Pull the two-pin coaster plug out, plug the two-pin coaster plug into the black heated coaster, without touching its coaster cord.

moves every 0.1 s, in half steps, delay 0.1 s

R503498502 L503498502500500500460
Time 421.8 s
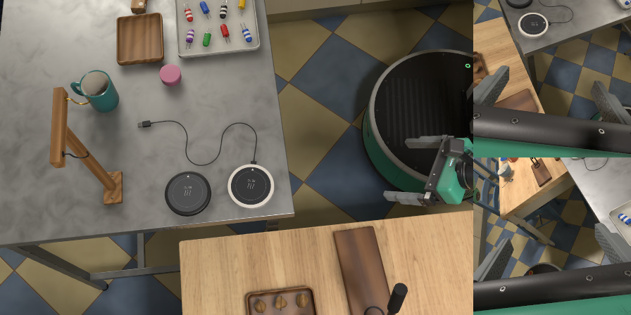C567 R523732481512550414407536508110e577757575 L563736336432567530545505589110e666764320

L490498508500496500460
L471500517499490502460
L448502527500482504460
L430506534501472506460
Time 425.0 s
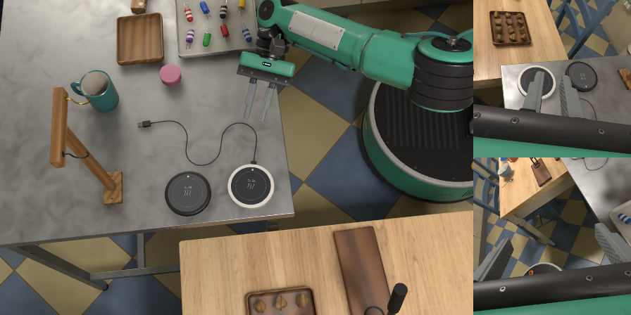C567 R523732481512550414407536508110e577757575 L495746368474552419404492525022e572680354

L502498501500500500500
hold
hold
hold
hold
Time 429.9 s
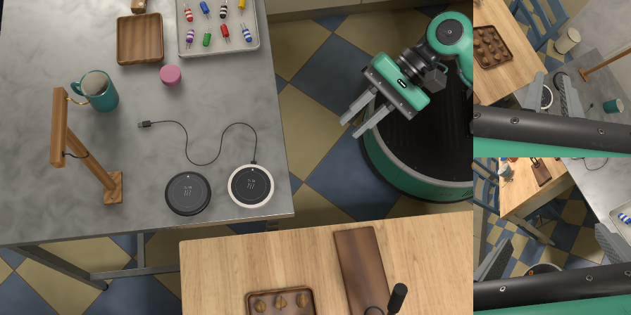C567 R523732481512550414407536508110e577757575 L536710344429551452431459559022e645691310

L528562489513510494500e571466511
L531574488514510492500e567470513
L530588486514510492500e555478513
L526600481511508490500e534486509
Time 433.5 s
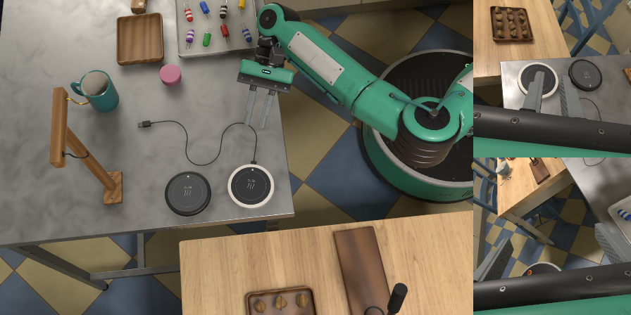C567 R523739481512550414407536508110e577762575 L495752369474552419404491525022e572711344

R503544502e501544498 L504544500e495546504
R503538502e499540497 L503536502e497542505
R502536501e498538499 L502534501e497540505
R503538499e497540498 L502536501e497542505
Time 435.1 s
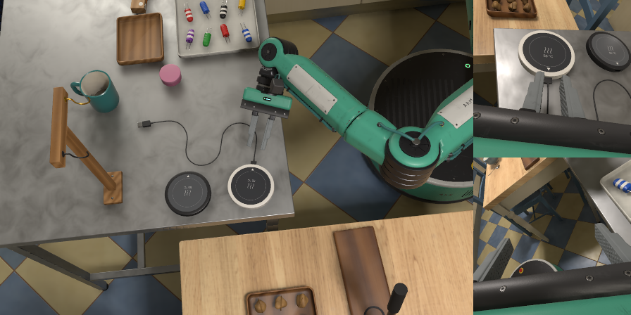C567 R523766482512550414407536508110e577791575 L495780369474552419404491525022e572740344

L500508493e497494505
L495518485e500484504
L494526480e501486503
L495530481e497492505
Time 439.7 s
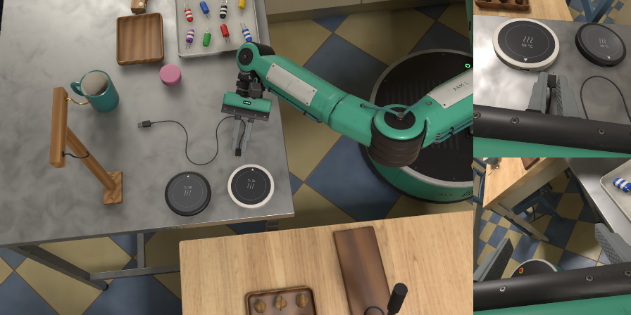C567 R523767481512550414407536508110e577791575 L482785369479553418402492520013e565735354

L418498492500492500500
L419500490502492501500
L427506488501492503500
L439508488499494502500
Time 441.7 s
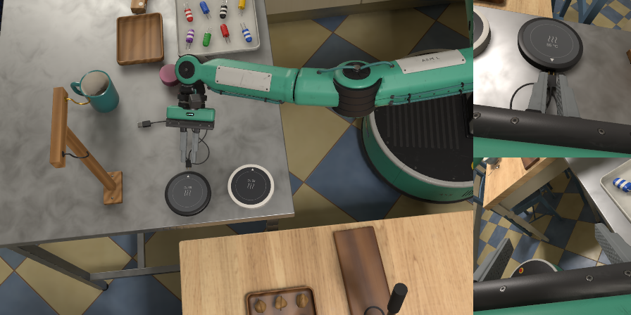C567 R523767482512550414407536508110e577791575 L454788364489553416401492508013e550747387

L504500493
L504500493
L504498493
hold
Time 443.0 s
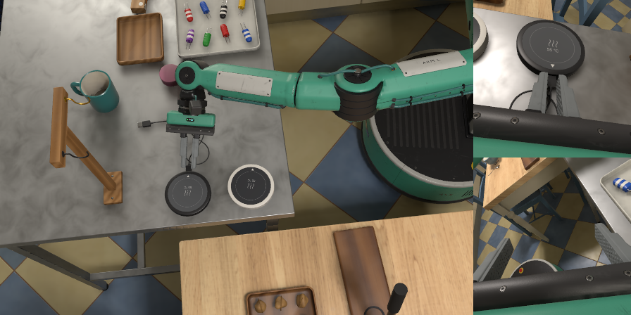C567 R523767482512550414407536508110e577791575 L454789361489554416401491508013e551747385

L503498483
L503498480
L501498479
R501498498 L501498479
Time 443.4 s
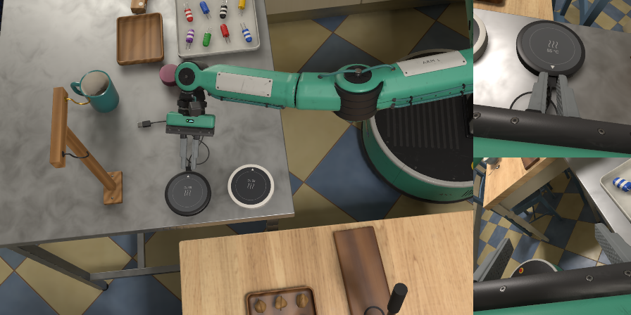C567 R523767482512550414407536508110e577791575 L454789360489554417401492508013e551747384

L502498482
L502498489
L504498498
L504498500
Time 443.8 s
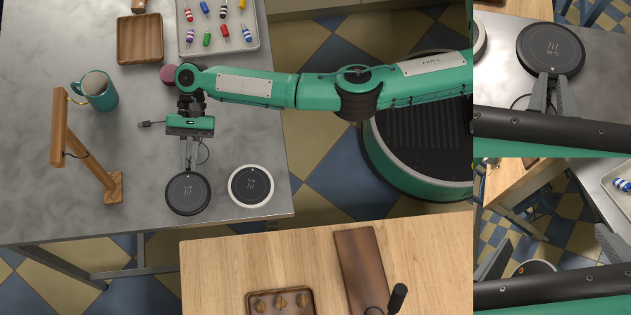C567 R523767482512550414407536508110e577791575 L454789359489554417401492507013e551747385

R503498499 L503498502
hold
R503498499
hold
hold
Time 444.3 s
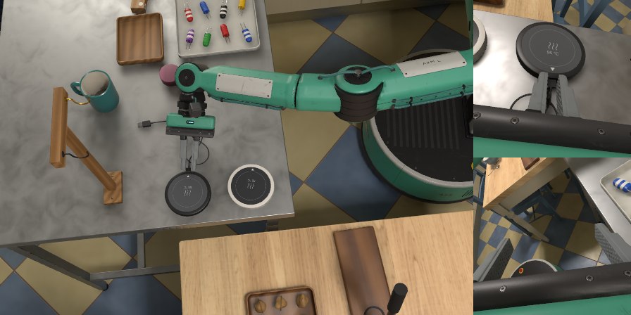C567 R523766481512550414407536508110e577791575 L454789360489553416401491508013e551747384

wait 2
L504498500
R502498501 L504498500502500501510
L504498500502500501509
hold
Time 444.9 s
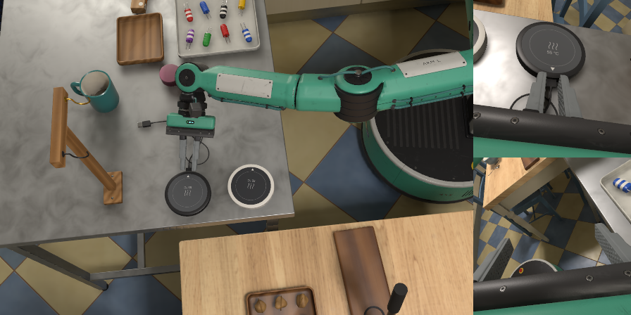C567 R523767481512550414407536508110e577791575 L454789360489554416401491508023e551747384

hold
L503496499
L503490502
L504484505
L506472509
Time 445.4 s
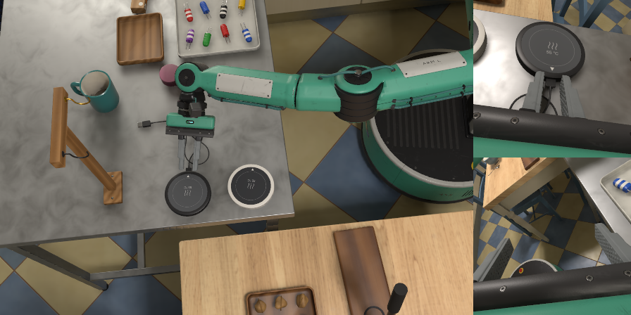C567 R523766481512550414407536508110e577791575 L454789360489554416401491508022e551747384

L509460512
L515448518
L520442522
L521446520
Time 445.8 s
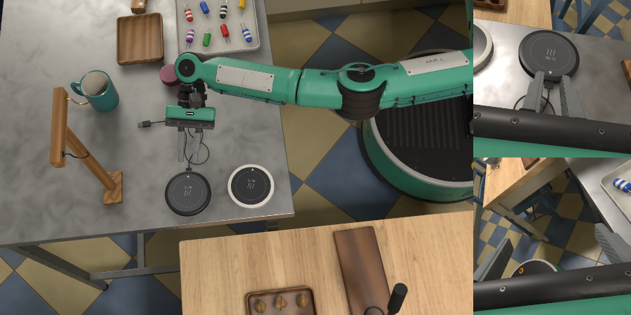C567 R523766481512550414407536508110e577791575 L455781362489554416401491508022e552742383

L519454519
L517466515
L513480510
L508490502
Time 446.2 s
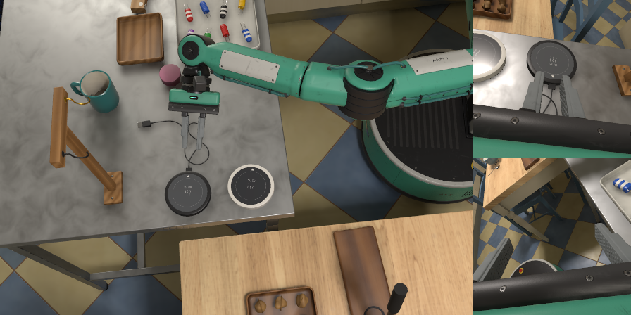C567 R523766481512550414407536508110e577791575 L459772366488554417401491508022e553736380

hold
hold
L503498502
L503498502
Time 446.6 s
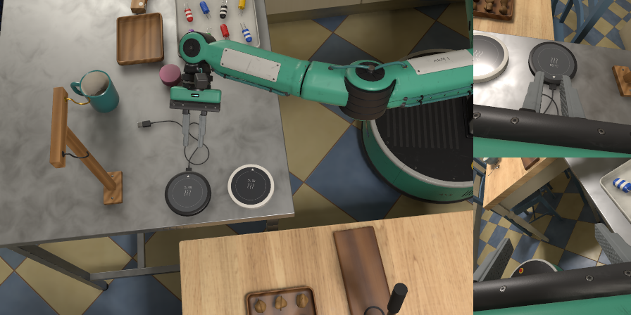C567 R523766481512550414407536508110e577791575 L459771367489554416401491508022e554735380

hold
hold
hold
hold
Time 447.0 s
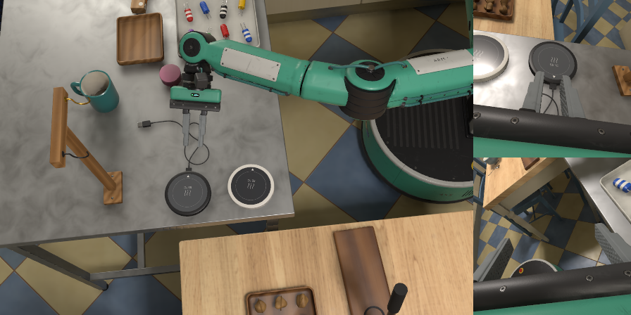C567 R523766481512550414407536508110e577791575 L459771367489554416401491508022e554735380

hold
hold
hold
hold
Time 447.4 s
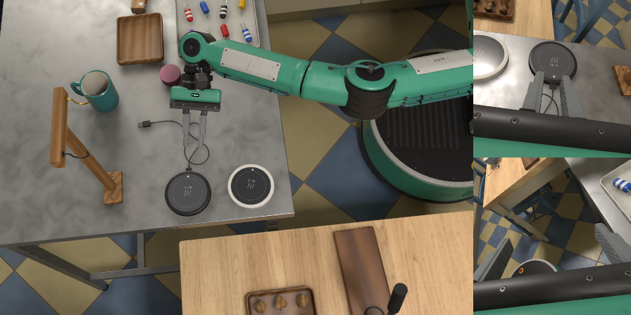C567 R523766481512550414407536508110e577791575 L459771367489554416401491508022e554735380

done
